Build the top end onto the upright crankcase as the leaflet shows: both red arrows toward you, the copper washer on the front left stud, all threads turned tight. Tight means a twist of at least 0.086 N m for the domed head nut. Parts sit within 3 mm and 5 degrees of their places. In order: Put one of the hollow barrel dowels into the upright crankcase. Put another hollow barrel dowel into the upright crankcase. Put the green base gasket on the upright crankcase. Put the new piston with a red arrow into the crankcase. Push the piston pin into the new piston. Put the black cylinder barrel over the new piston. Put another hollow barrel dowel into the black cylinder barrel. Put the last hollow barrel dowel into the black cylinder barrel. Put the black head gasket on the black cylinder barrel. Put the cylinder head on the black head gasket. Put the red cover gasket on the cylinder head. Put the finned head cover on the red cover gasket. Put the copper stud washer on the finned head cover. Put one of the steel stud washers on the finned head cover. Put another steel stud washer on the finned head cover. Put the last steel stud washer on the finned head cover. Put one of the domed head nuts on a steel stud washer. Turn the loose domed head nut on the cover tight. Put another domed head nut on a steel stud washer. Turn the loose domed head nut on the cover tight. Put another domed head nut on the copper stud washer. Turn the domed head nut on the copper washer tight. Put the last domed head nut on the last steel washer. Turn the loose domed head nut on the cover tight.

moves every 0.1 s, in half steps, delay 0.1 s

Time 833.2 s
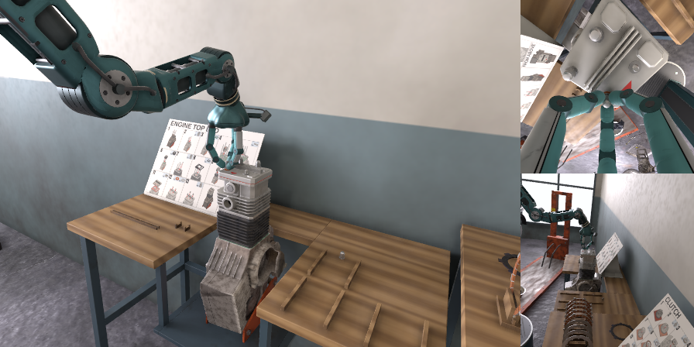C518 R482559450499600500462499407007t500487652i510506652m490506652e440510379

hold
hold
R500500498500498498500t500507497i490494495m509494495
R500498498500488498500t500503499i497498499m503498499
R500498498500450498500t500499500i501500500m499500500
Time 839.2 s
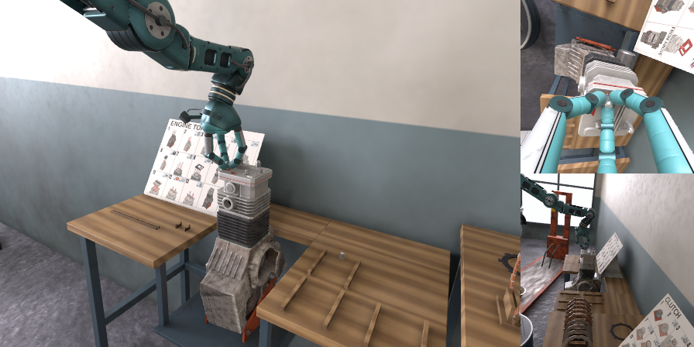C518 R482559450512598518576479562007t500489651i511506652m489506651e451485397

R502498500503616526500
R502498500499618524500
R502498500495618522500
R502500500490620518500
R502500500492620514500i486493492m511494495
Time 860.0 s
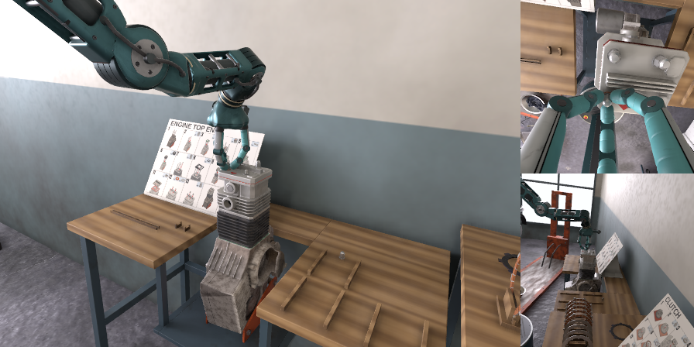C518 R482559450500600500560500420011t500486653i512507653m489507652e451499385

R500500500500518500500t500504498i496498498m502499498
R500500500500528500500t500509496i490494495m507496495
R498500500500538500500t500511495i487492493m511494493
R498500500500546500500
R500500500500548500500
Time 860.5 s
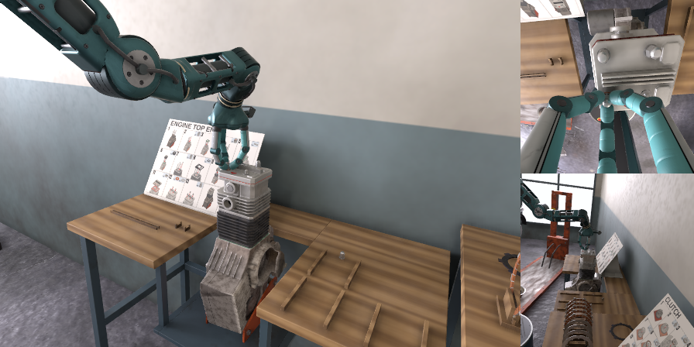C518 R482559450500600500539500408007t500488652i510506652m490506652e449503383

R500500500500548500500m511494494
R500500500500548498500t500511495i486492492m513493493
R498500500500548498500t500513494i485491491m515492491
R498500500500548500500t500513493i484490490
R500500500500550500500m515491490
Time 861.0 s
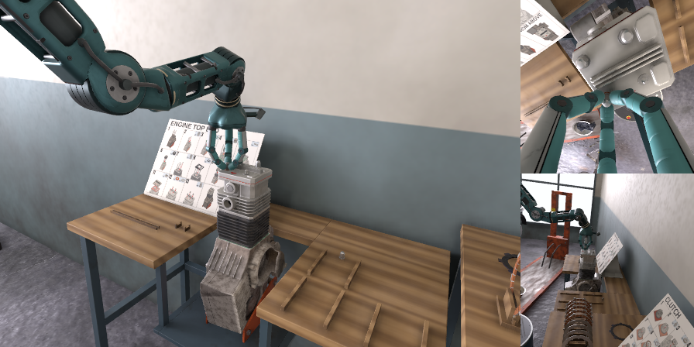C518 R482559450500600500497500400008t500487653i511506652m490506652e443508380

R500500500500550500500
R502500500500546500500
R502500500500530500500t500514493m513492492
Rt500513494i485491491m511494494
Rt500512494i485491490m512493493
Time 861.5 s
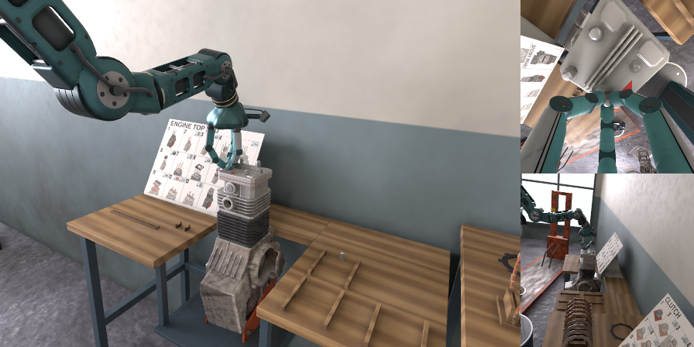C518 R482559450500600500462500407005t500488652i509505652m492505651e439510379

Rt500511495i487492492m510494494
Rt500509496i490493494m509495495
Rt500503498i496498498m503498498
R502498500t500498500i502501500m499501500
Rt500498500i503502500m498501500
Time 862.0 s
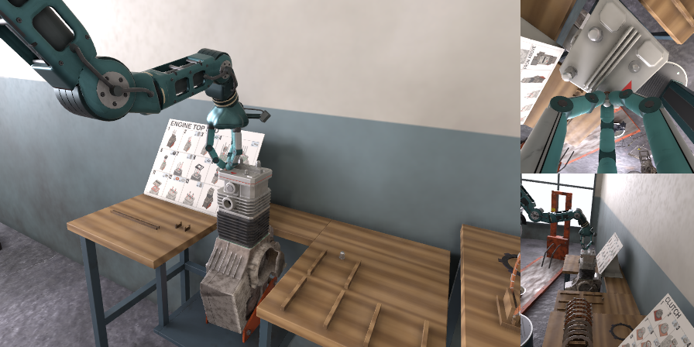C518 R482559450500600500463500407006t500488652i510506652m491505651e439510379

Rt500498500m498501500
Rt500496500i504502500m497502500
Rt500493500i506503500m495503500
R500500500t500492500i507504500m494504500
Ri505503501m494503501
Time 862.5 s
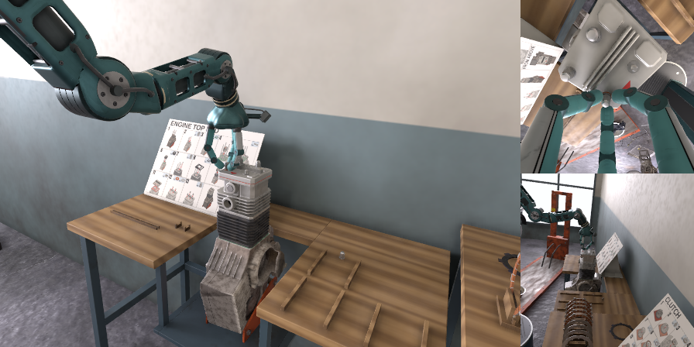C518 R482559449500600500462500407017t500484651i515509652m486508651e439510379

Rt500493501
R502494506t500493502
R504486506t500493502
R504476506t500492502
R506460508
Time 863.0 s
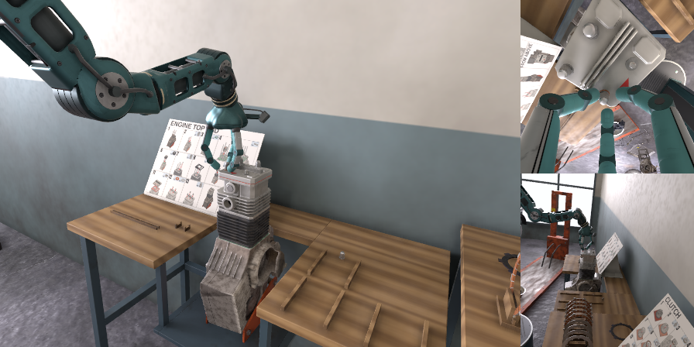C518 R481559449499600499463499407026t500479652i519511652m481511652e439511379

R506444510
R508444506t500498501
R500472496t500503500
R500488498t500504499
hold
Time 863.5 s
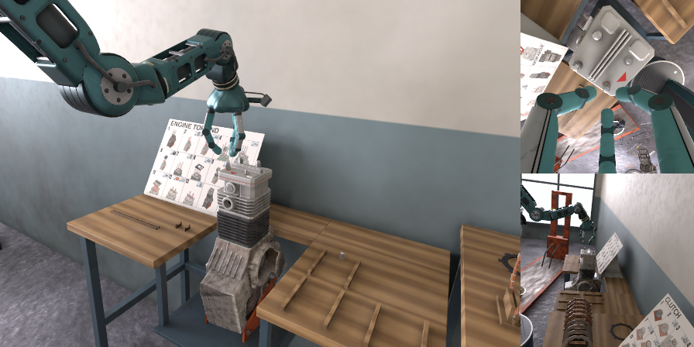C518 R482549450500600500463500407029t500476653i519511652m481511652e440509380

hold
hold
R500490500
R500480500
R500474500
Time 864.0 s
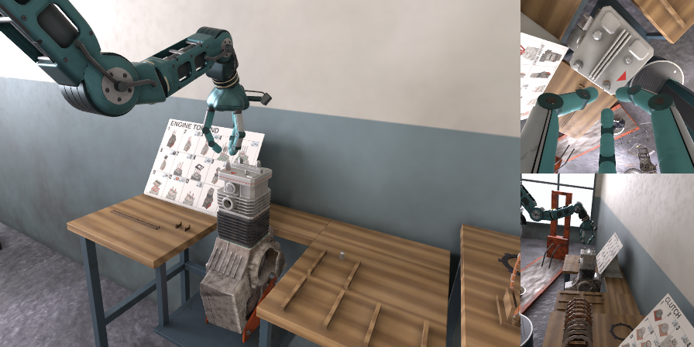C518 R482548450500600500463500407028t500477652i519511652m481511652e440509380

R500476500
R500484500
hold
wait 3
R500500502
hold
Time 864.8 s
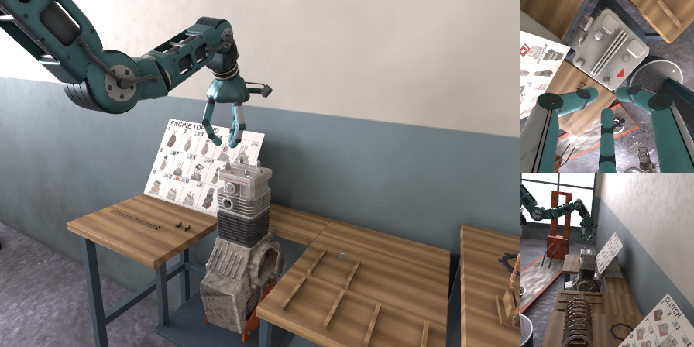C518 R482544450500600500463500407028t500477652i519511652m481511652e441508381

hold
R500500500
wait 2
B501500498
B505500491
B511500480
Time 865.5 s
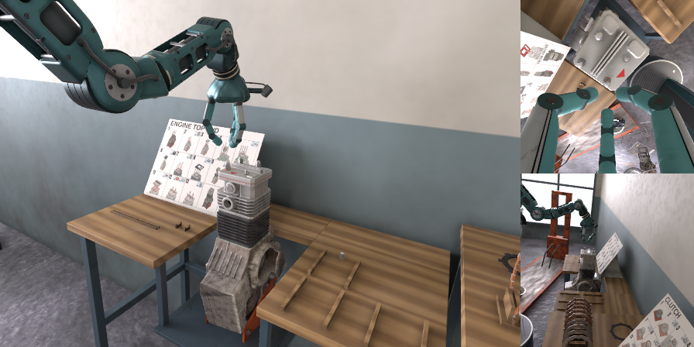C518 R483544450500600500462500407028t500477652i519511652m481511652e441508382

R502502502 B518499468
B524499458
R506504504 B529499450
B533498443
B537498433
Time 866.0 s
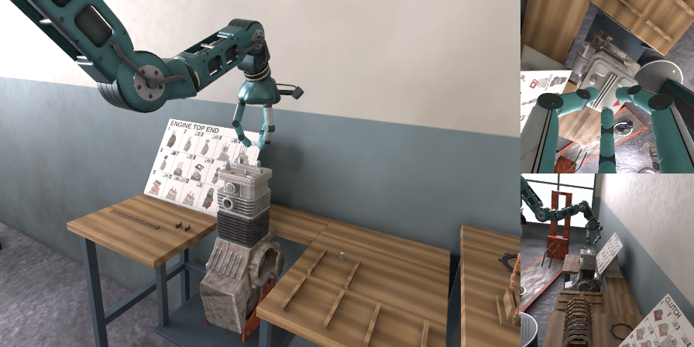C518 R504544449500600500450500413028t500477652i519511652m481511652e451508386

B541497427
R502500498 B544497423
B546497421
B547496419
B547496417
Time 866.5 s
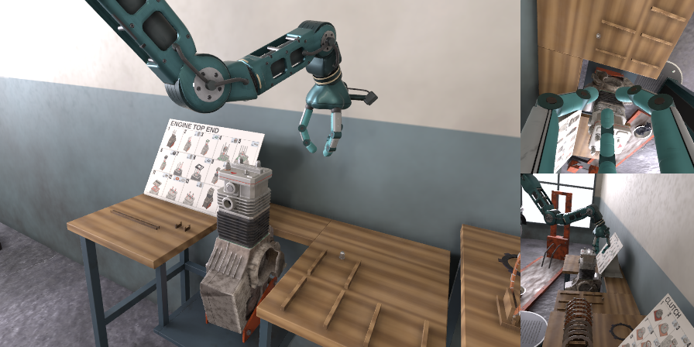C518 R543544438500600500428500430028t500477652i519511652m481511652e475508392

B547496417
B546497422
B544497425
B540497429
B537497434
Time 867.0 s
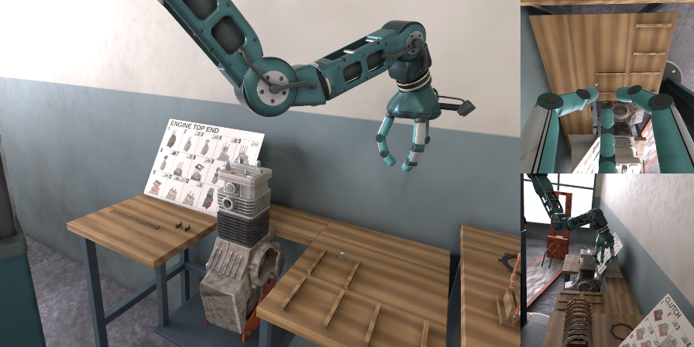C518 R581544416500600500411500454028t500477652i519511652m481511652e503508392

B533498443
B528498453
R498498500 B522498461
R496498502 B517499471
B511499482
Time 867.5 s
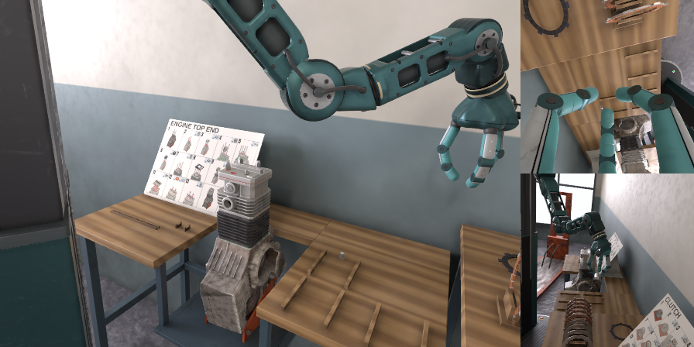C518 R601544396500600500404500471028t500477652i519511652m481511652e520508386

R496498502
hold
hold
R498498500
hold
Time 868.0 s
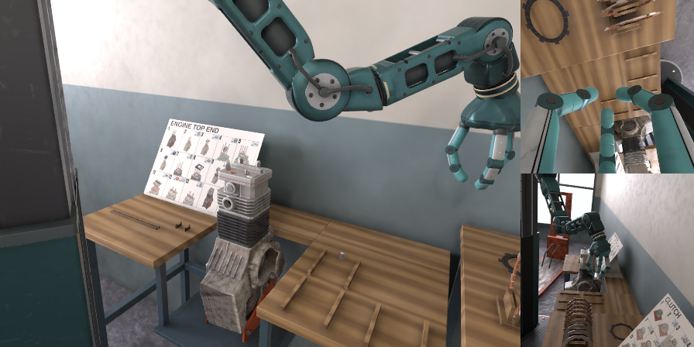C518 R602544395500600500404500473028t500477652i519511652m481511652e523508386

hold
hold
hold
hold
R492510510500496500500
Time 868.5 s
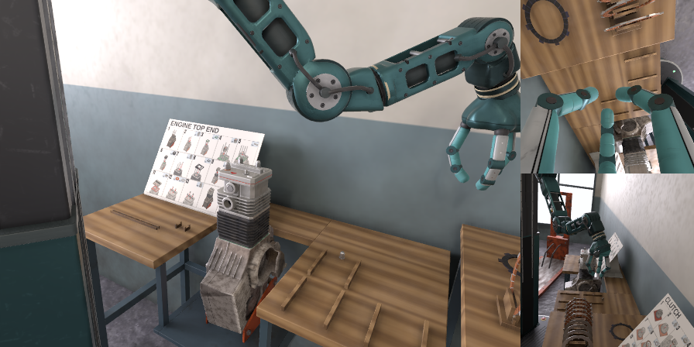C518 R603544395500600500404500473028t500477652i519511652m481511652e523508386

R487524526500492500500
R477548549500488500500
R465564565500482500500
R452580577500478500500
R446586583500476500500
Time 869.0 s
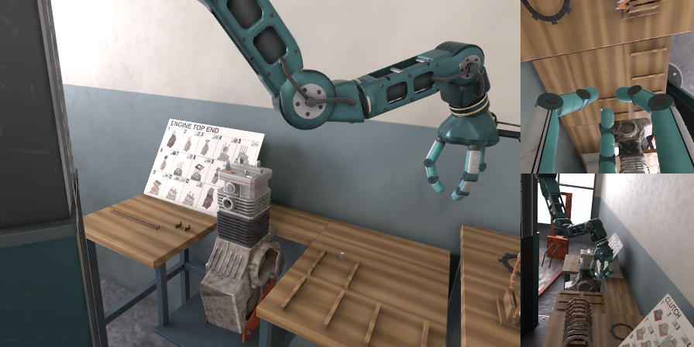C518 R597555405500600500407500463028t500477652i519511652m481511652e518512389

R440592583500474500500
R438592579500472500500
R436592575500474500500
R434592574502474500500
R430594570502474500500
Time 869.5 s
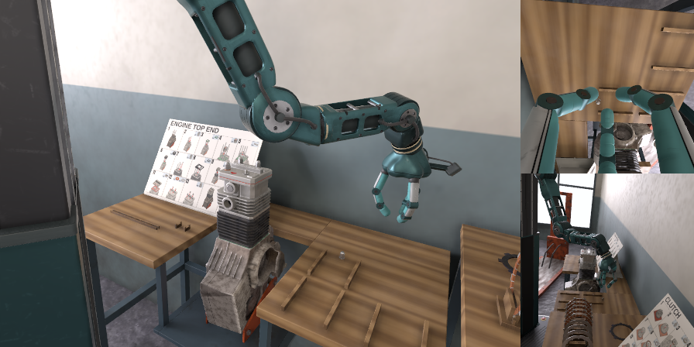C518 R581579426500600499418499442028t500477652i519511652m481511652e505519395

R427592566502474500500
R429586558502474498500
R435578547500478498500
R451558533500484500500
R468536521502490500500
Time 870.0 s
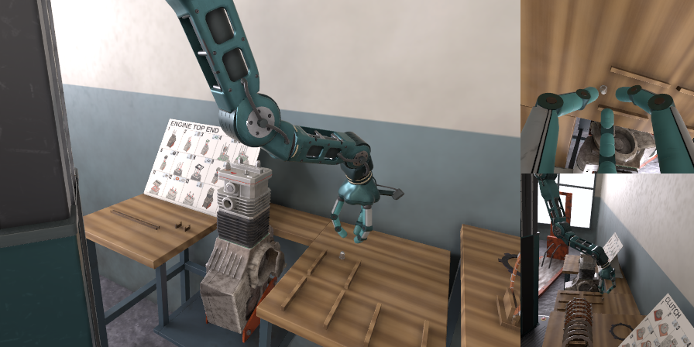C518 R563601441500600499433500426028t500477652i519511652m481511652e497522398

R486516510502494500500
R496506502
hold
hold
R500508500
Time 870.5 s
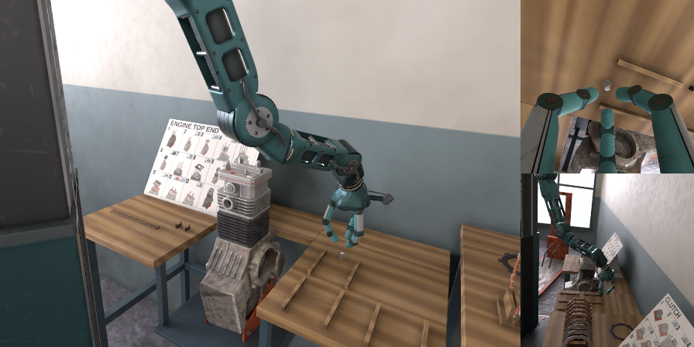C518 R560605443500600500436500423028t500477652i519511652m481511652e496522399

R500520500
R502532502
R502540502
R502538500
R500532498502502500500
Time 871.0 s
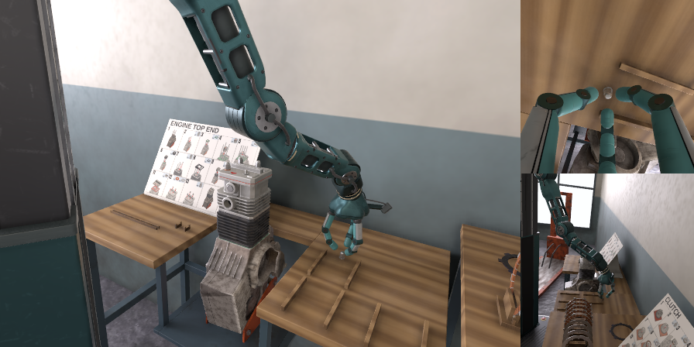C518 R560612443500600500436500423028t500477652i519511652m481511652e499520401

R500522498
R500514498500500500500
hold
R500502500
hold
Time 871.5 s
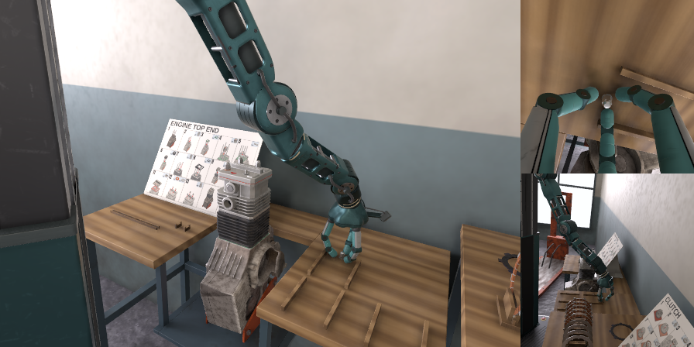C518 R560616443500600500435500424028t500477652i519511652m481511652e504517404

hold
Rt500502500i498499500m502499500
Rt500505500i496498500m504498500
hold
Rt500505500i496498500m504498500
Rt500505500i496498500m504498500
Rt500505500i496498500m504498500
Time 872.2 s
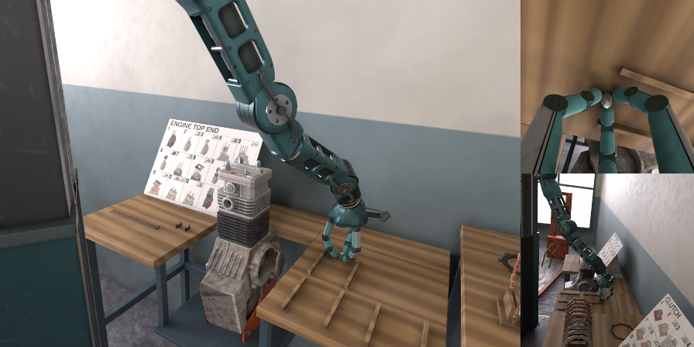C518 R560616443500600500435500424017t500483652i515509652m485509652e504517404

Rt500505500i496498500m504498500
Rt500505500i496498500m504497500
Rt500501500i499500500m501500500
Rt500503498i495497497m505497497
Rt500506496i491495494m509495494
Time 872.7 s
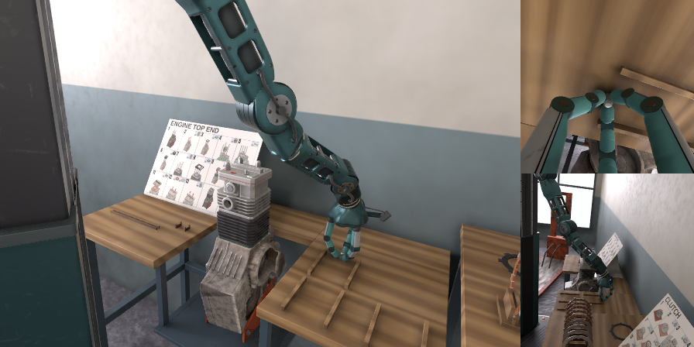C518 R560616443500600500435500424010t500488653i512507653m488507653e504517404

Rt500508495i489494493m511494493
Ri490494494
Rm510494495
R500498500
R500496500t500507497
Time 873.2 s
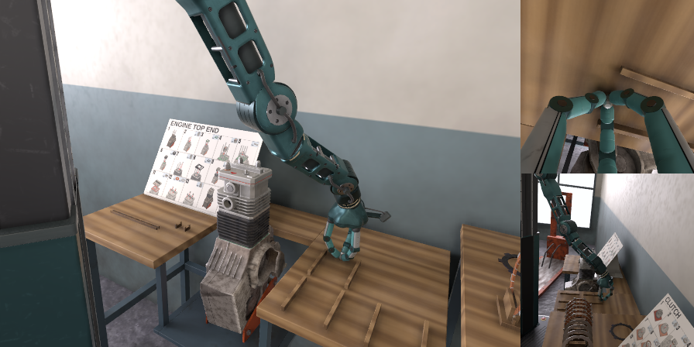C518 R560616443500600500435500424007t500489651i511506652m489506652e504518404

R500492500
R500484502
R502474502
R500464500
R500456500
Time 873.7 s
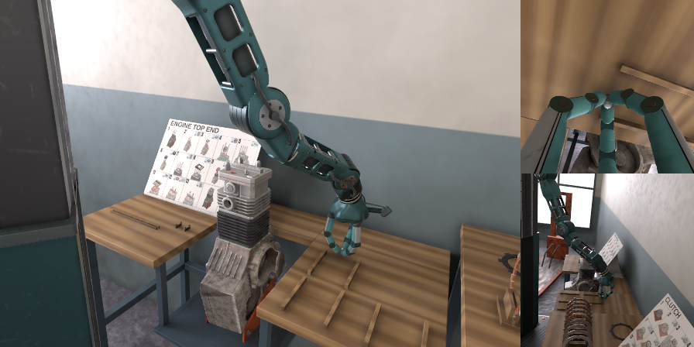C518 R561612443500600500435500424008t500489652i511506652m489506652e501519402

R498462498
R498474498
R500488498
hold
hold
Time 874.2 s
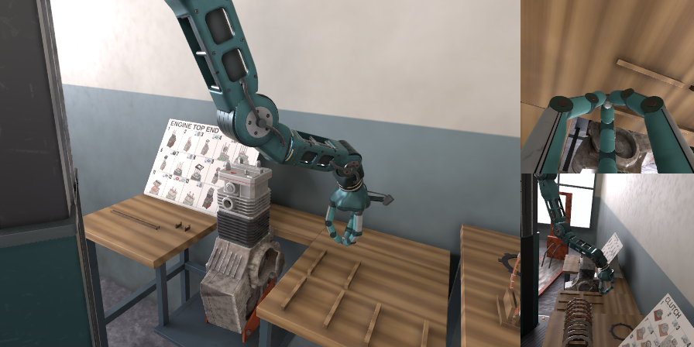C518 R560605443500600500435500424008t500489652i511506652m489506652e496522399

hold
R494500500498494502500
R488500502496484502500
R480502504496466502500
R472502507496452502500
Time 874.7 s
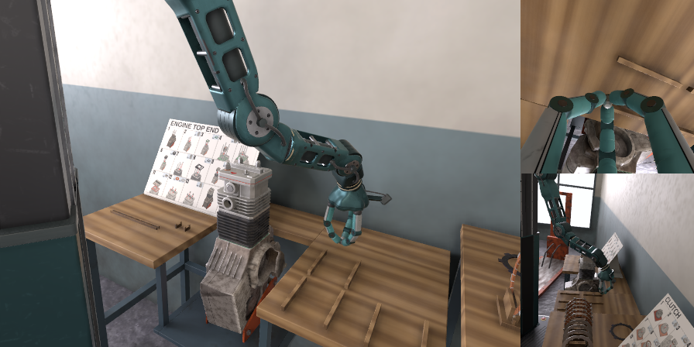C518 R559605443499600498442498419008t500489652i511506652m489506652e496522399

R466502509498442502500
R464500513502436502500
R464500513504432502500
R464498509502430500500
R462498501502430500500
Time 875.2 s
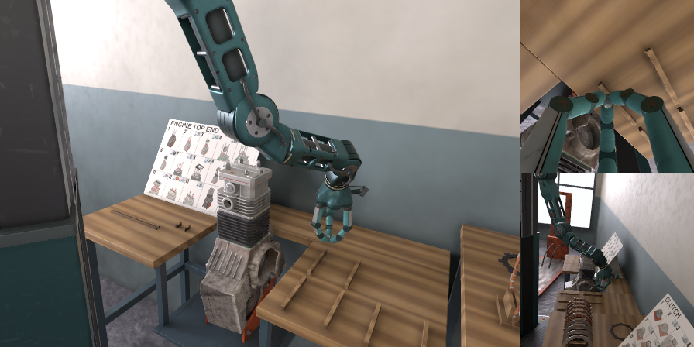C518 R550605446499600498493498400008t500489652i511506652m489506652e496522399

R462500495502430500500
R464500491502432500500
R466500487500432500500
R468500481500432500500
R471500477500432500500
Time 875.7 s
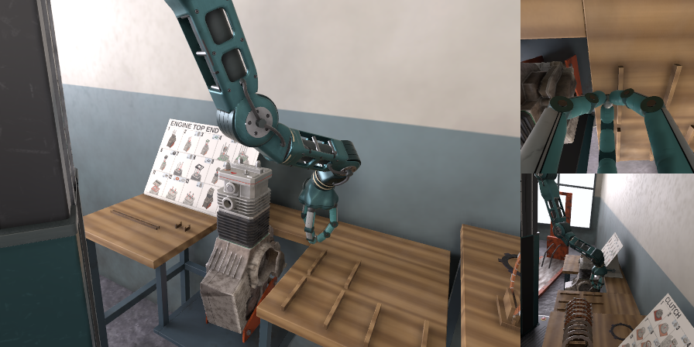C518 R540605444501600499553498415008t500489652i511506652m489506652e496522399

R473500473500432500500i491495495m510493494
R475500471498432500500
R479500468498432500500
R485500466498432500500
R491500462500432500500
